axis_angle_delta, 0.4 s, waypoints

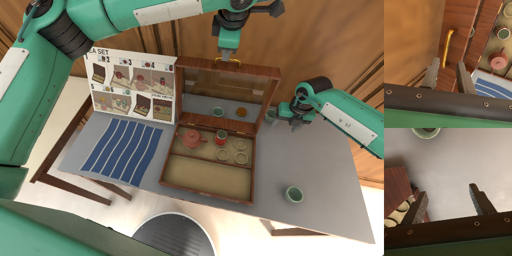R 654 -320 903, 0 1 -100, 11 -99 -1, 71. L 665 -48 1179, 36 6 -93, -92 -11 -37, 29. Base. Camera 193 -108 1507, 49 19 -85, 32 -95 -2

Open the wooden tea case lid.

right position: 0.0 0.0 0.1; rotation: -0.87 0.43 0.25 0.4
left position: 1.2 -1.1 0.6; rotation: -0.11 -0.53 -0.84 1.7
base: 0.0 0.1 0.0
